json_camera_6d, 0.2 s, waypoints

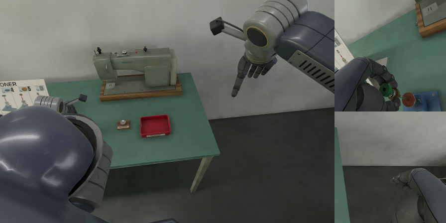R 226 -90 482, 0 65 76, 58 -62 53, 96, tips 15 -12 123, 21 106 124, 4 106 125, -13 107 122, -28 104 102. L -446 29 760, -1 63 77, 51 67 -54, 16, tips 16 -31 124, 24 -62 125, 6 -62 125, -10 -43 56, -22 -42 51. Camera 751, 0 -65 -76
{"right": {"position": [0.226, -0.090, 0.482], "rotation": [-0.817, -0.437, 0.377, 0.577, -0.618, 0.533], "gripper": 0.096, "thumb": [0.015, -0.012, 0.123], "index": [0.021, 0.106, 0.124], "middle": [0.004, 0.106, 0.125], "ring": [-0.013, 0.107, 0.122], "little": [-0.028, 0.104, 0.102]}, "left": {"position": [-0.446, 0.029, 0.760], "rotation": [0.859, -0.389, 0.332, 0.511, 0.670, -0.538], "gripper": 0.016, "thumb": [0.016, -0.031, 0.124], "index": [0.024, -0.062, 0.125], "middle": [0.006, -0.062, 0.125], "ring": [-0.010, -0.043, 0.056], "little": [-0.022, -0.042, 0.051]}}

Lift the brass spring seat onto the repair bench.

{"right": {"position": [0.226, -0.090, 0.482], "rotation": [-0.816, -0.438, 0.377, 0.578, -0.618, 0.533], "gripper": 0.096, "thumb": [0.015, -0.012, 0.123], "index": [0.021, 0.106, 0.124], "middle": [0.004, 0.106, 0.125], "ring": [-0.013, 0.107, 0.122], "little": [-0.028, 0.104, 0.102]}, "left": {"position": [-0.451, 0.046, 0.746], "rotation": [0.859, -0.389, 0.332, 0.511, 0.670, -0.538], "gripper": 0.001, "thumb": [0.017, -0.046, 0.119], "index": [0.022, -0.054, 0.123], "middle": [0.006, -0.055, 0.122], "ring": [-0.011, -0.043, 0.056], "little": [-0.022, -0.042, 0.051]}}
